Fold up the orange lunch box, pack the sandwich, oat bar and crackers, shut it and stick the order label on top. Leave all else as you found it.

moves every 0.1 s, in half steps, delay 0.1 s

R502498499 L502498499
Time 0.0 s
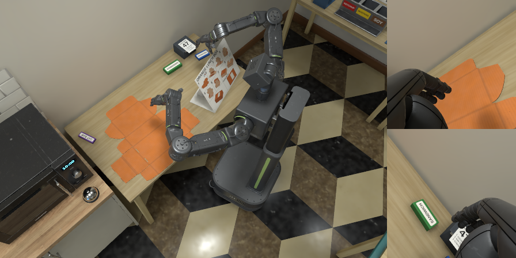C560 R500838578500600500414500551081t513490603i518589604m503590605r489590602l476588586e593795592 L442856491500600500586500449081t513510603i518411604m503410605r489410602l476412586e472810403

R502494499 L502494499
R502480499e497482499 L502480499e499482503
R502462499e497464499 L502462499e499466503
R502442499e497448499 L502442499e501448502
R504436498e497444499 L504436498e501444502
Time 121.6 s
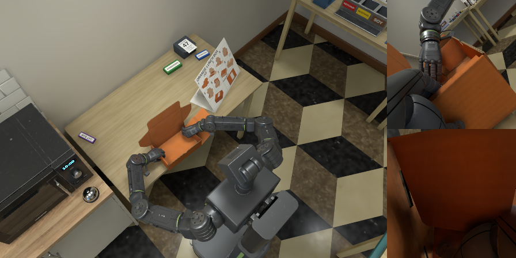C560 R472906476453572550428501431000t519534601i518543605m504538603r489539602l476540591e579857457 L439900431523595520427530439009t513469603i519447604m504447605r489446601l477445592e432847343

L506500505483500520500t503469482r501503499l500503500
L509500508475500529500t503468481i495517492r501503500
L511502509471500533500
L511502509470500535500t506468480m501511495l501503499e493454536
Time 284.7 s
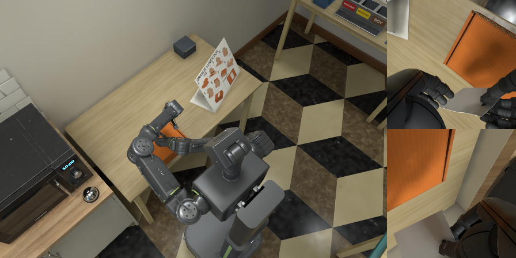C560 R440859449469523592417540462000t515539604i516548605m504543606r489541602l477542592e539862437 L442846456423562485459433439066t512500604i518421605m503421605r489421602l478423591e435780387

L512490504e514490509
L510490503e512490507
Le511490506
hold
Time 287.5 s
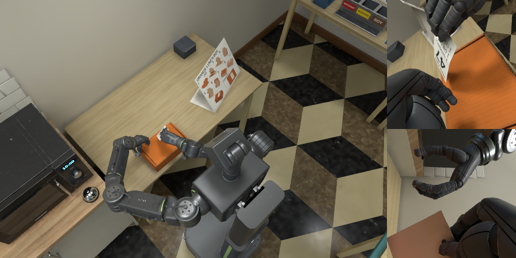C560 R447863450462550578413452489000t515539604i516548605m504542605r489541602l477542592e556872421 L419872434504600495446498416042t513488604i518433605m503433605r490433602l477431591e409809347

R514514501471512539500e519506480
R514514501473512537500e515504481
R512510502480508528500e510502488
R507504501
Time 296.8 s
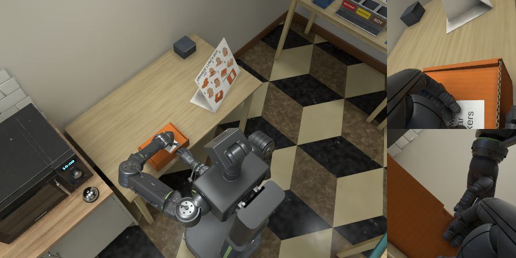C560 R464901435448569550450428548020t512523604i518555605m503555605r489556602l477558592e573873402 L455889449506600492493493401015t512475605i517447605m503448605r490446602l477444591e419807371

L483480483m500497502
L444478511m500497502
L421482534m500499500
L407492554m500501499
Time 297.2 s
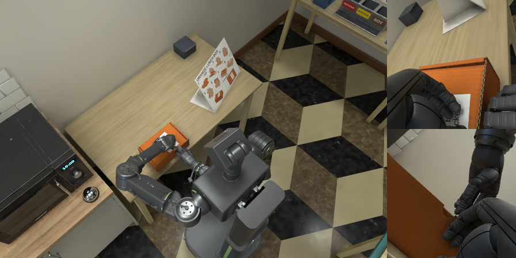C560 R464901435448569550450428548020t512523604i518555605m503555605r489556602l477558592e573873402 L455887445506599492493492401017t512475605i518446605m503445607r490446602l477444591e417805368

L404500564
L426504553
L455510533m500501499
Rm500501500 L480514515
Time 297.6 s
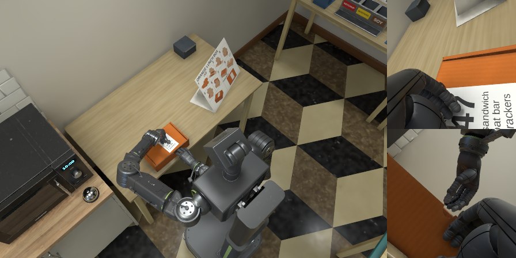C560 R464901435448569550450428548020t512523604i518555605m503555605r489556602l477558592e573873402 L440886454507599491492491401017t512475605i518446605m503445606r490446602l477444591e419804371

L495518503
L514512486e500496500
L533510465m500499501e494482495
L547510448i499500500
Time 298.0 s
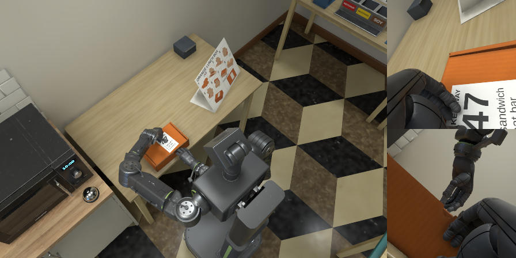C560 R464901435448569550450428548020t512523604i518555605m503556605r489556602l477558592e573873402 L438888456506599492493492401015t512475605i518446605m503447604r490446602l477444591e420806372

L554510440497500500500
L556510437m500498502
Rm500501501 L559510437
L559510437
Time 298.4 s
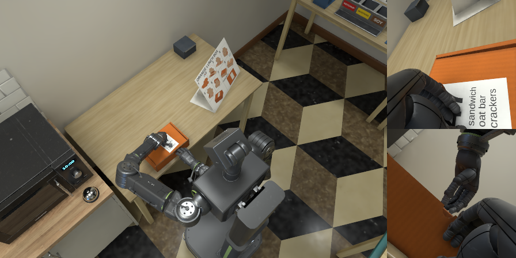C560 R464901435448569550450428548020t512523604i518555605m503555605r489556602l477558592e573873402 L445888448506600492493492401015t512475605i517447605m503448604r490446602l477444591e418803370

L556508440i501500501m500497502
L542508454e493512484
Li501499501
Rm500501500 Lm500497502
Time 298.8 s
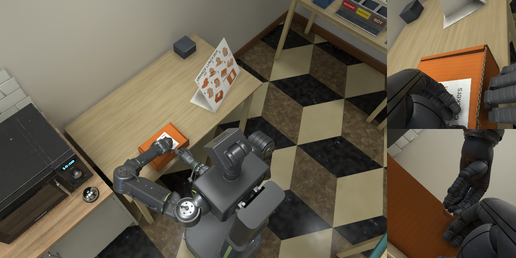C560 R464901435448569550450428548020t512523604i518555605m503556606r489556602l477558592e573873402 L453889440505600492493492401015t512475605i517447606m503447605r490446602l477444591e415805365

Lm500497502
hold
Li500499500m500496502
hold
hold
Rm500501500
R501500498 Li500499500m500496503
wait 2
R512490489t500494500i500506500m500507500r500505500l500506500 L504484495t500505500i500495500m500490503r500495500l500495500
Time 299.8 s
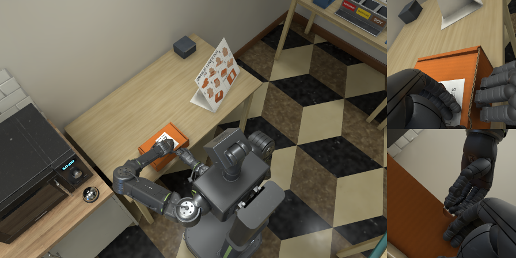C560 R464901435448569550450428548020t512523604i518555605m503556605r489556602l477558592e573873402 L454889438506599491493492401016t512475605i518446605m503447605r490446602l477444591e415805365

R520480478t500489500i500511500m500514499r500511500l500511500 L500460487501500498500t500511500i500490500m500482502r500490500l500490500
R530470470t500486500i500514500m500516499r500512500l501512500 L475438454511494496500t500516500i500485500m501478501r500486500l500485500
R535464472498498499500m500509500r500510500 L447428413523488493500i500488500m500486498r500488500l500490500
R546450504493486492500l500504500 L422426377535484492500m500497498r500492500
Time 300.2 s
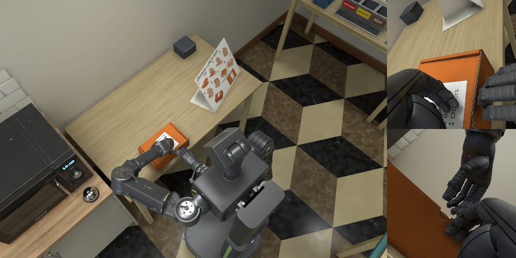C560 R467898432448569550450428548044t512512605i518567605m503570605r489567602l477569592e577872400 L452883436507600494494494400043t512487605i518434606m504428607r490434602l477431592e411802356

R557434541486472486500l499503500e582470580 L412428361538482492500m500502499l500498500e462500268
R566418574480460481500m500499500e595448649 L407428358540482492500m500503500l500498500e490496258
R570410588476452478500l500501500e594416705 L410430360540480492500m500502500e520490259
R572406589475450477500e586376730 L412430361540480492500
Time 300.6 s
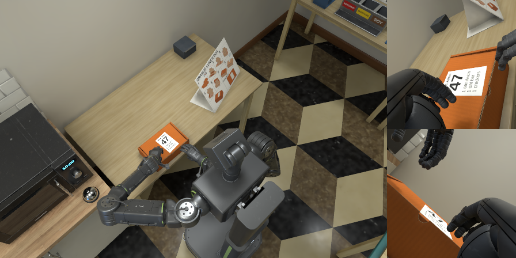C560 R474890436448575540441434547050t512508604i518570605m503571605r489571602l477573592e587868409 L440873418510599512502512401050t512492605i518430606m504428605r489429602l477428592e406802328

R570408588475450474500 L416434365538482492500
R572410586475450474500 L440452400528486494500
R570412585475452474500 L465472441
R562422579476460478500
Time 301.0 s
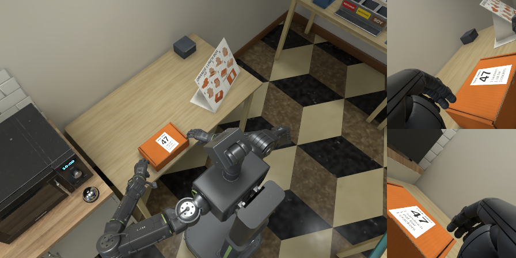C560 R485876450451586516422449535050t512508604i518570605m503571605r489571602l477573592e600846445 L427863398512594533513532406050t512492605i518430606m504429605r489429602l477427592e415800294

R553434571480468481500 L497496495
R548446562483474483500
R540452553484480487500
R526464534489488494500
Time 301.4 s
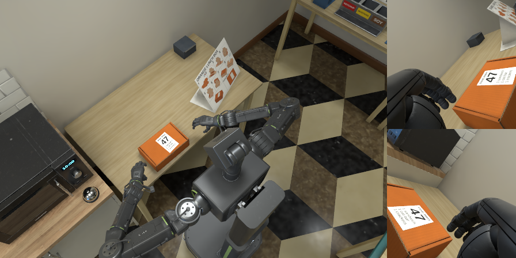C560 R494866460460592496410462522050t512508604i518570605m503571605r489571602l477573592e605816461 L425861396512593536515534407050t512492605i518430606m504429605r489429602l477427592e417800290

R515478517494494498500
hold
hold
hold
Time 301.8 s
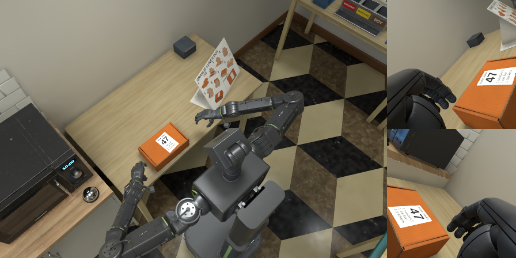C560 R497861464464593490408466518050t512508604i518570605m503571605r489571602l477573592e606807462 L425861395512593536515534407050t512492605i518430606m504429605r489429602l477427592e417800290

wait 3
L501500498
L500500497
hold
L500500497
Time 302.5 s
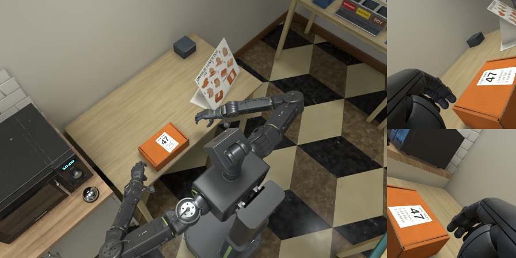C560 R497861464464593490408466518050t512508604i518570605m503571605r489571602l477573592e606807462 L425861395512593536515534407050t512492605i518430606m504429605r489429602l477427592e417800290

hold
hold
hold
hold
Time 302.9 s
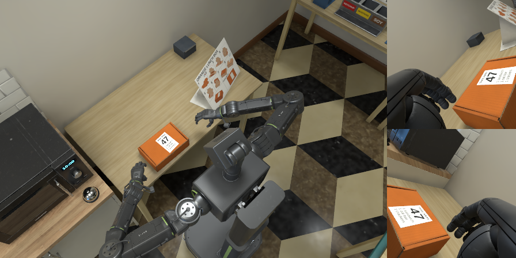C560 R497861464464593490408466518050t512508604i518570605m503571605r489571602l477573592e606807462 L425862395512593536515534407050t512492605i518430606m504429605r489429602l477427592e417800290

hold
hold
hold
hold
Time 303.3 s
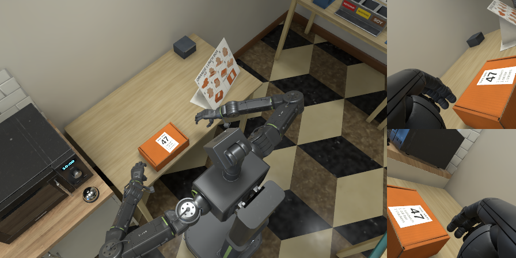C560 R497861464464593490408466518050t512508604i518570605m503571605r489571602l477573592e606807462 L425862395512593536515534407050t512492605i518430606m504429605r489429602l477427592e417800290

done
